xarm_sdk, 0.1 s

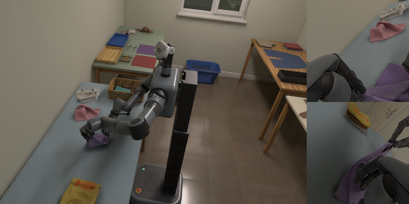R 393 114 860, 12 2 -99, 32 95 6, 40, tips 16 19 123, 26 77 126, 6 73 127, -15 75 122. L 475 272 949, -9 -16 -98, -88 47 0, 0, tips 14 -34 123, 24 -49 125, 6 -49 125, -13 -47 121. Base. Camera -18 1423 2098, 7 -82 -57, -98 -15 9
right.set_servo_cartesian([392.7, 114.0, 859.6, 176.7, 6.2, 161.2])
right.set_gripper_position(351)
right.move_thumb(16.2, 18.8, 123.1)
right.move_index(26.2, 76.8, 125.8)
right.move_middle(5.6, 73.1, 126.5)
right.move_ring(-15.1, 75.0, 122.2)
left.set_servo_cartesian([474.9, 271.7, 949.1, 179.9, -10.4, -118.1])
left.set_gripper_position(0)
left.move_thumb(13.9, -34.3, 123.4)
left.move_index(23.7, -49.4, 124.6)
left.move_middle(5.6, -49.5, 124.5)
left.move_ring(-12.6, -47.4, 121.3)
base.move(0.0, 0.0, 0.0)

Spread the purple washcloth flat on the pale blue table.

right.set_servo_cartesian([394.3, 99.8, 870.4, 176.5, 2.1, 157.2])
right.set_gripper_position(481)
right.move_thumb(16.3, 11.0, 122.4)
right.move_index(26.5, 82.5, 124.9)
right.move_middle(5.6, 82.1, 125.6)
right.move_ring(-15.3, 81.0, 121.4)
left.set_servo_cartesian([485.1, 271.6, 969.9, 179.9, -10.4, -116.1])
left.set_gripper_position(5)
left.move_thumb(20.8, -65.9, 109.6)
left.move_index(21.7, -30.8, 115.7)
left.move_middle(5.6, -40.6, 120.0)
left.move_ring(-13.1, -47.1, 121.2)
base.move(-0.1, -0.1, 0.0)
